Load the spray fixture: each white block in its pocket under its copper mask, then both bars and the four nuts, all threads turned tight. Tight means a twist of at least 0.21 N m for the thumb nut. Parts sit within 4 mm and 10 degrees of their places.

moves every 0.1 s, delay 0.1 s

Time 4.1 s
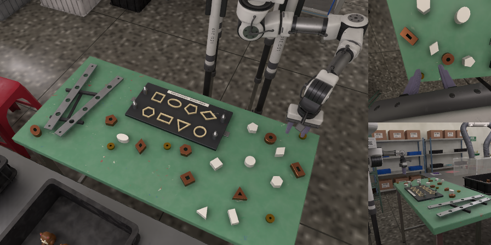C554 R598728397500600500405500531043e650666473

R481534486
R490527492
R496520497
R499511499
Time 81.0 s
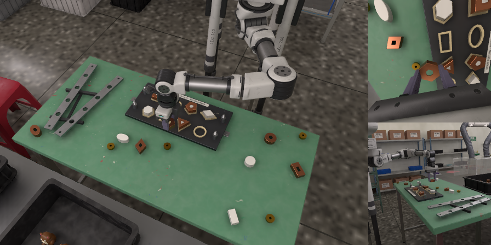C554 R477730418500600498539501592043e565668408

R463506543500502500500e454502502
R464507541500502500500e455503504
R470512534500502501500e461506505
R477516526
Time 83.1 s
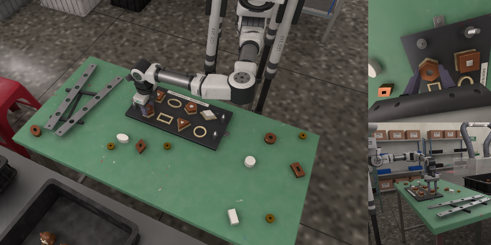C554 R458745441499600499543501590043e543676410

hold
hold
R500501500500500500511
hold
hold
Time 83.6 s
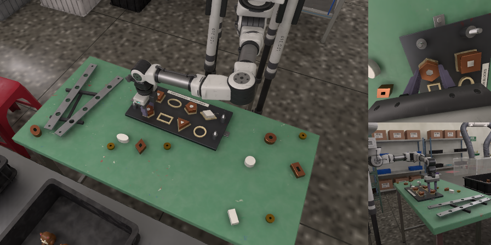C554 R458745441499600499543501590043e543676410

hold
hold
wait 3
R500489499500500500497e501492500
R499479495500502500500e500486501
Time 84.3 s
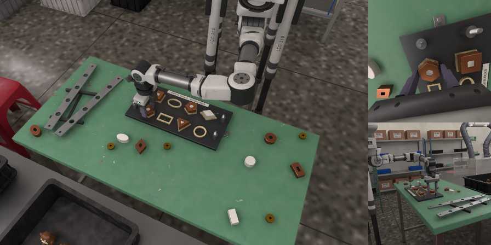C554 R458745441499600499543501590054e543675410

R497476481500508500500e504486500
R496482467500514499500e507492499
R495488457500517500500e505497499
R495495455500518500500e504501499
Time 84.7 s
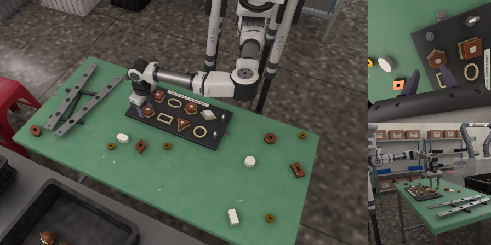C554 R456736429500600499557501582051e545671410

R495499455500518500500e504504499
R495501455500518500500e499503500
R495503455500518500500
R495506457500518500500
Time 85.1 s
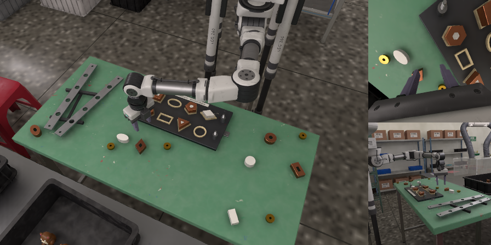C554 R454736411500600500576500565051e545673409

R496511464499515500500
R496516473499510500500
R498517484499505500500
R499515494e500505499
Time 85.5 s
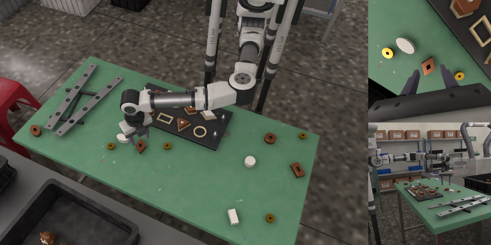C554 R453742399500600499585500553051e542677410

R500509500e499502500
Re500500500
hold
hold
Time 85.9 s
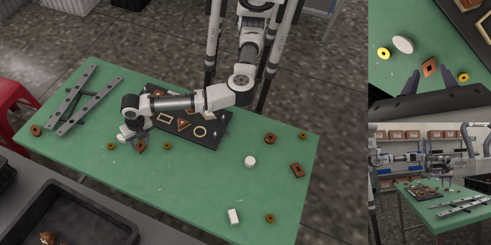C554 R453744399500600499585501553051e542678410

hold
R500506499
R500513499
R500517500
R500514501
